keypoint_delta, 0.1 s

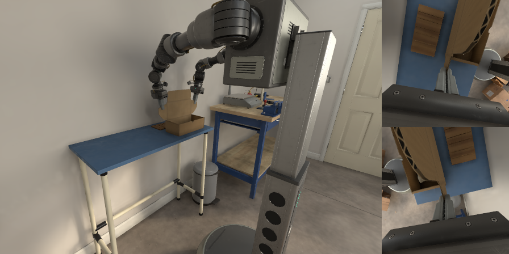R 35 255 1404, -17 97 -18, -73 0 68, 2. L -182 254 1161, 15 97 18, 76 0 -65, 2. Base. Camera 431, 1 31 95, 100 -3 0

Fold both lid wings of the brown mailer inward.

R506499494490501507500501503 L505501495494500509499501500 B500500500
